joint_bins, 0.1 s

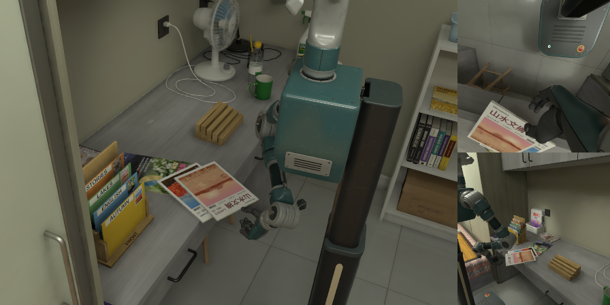R joints 25 29 -117 110 -14 -108 -34, 208 -141 755, 80 -56 -19, -15 13 -98, 28, tips 15 25 124, 23 69 125, 6 69 125, -10 40 67, -22 39 60. Torso joints 786. Base. Camera -4 965 1808, 20 -79 -58, -96 -28 6

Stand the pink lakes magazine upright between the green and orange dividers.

130 131 128 129 128 131 127 55 128 130 128 128 126 128 128 126 128 128 128 128 128 128 128 128 128 128 128
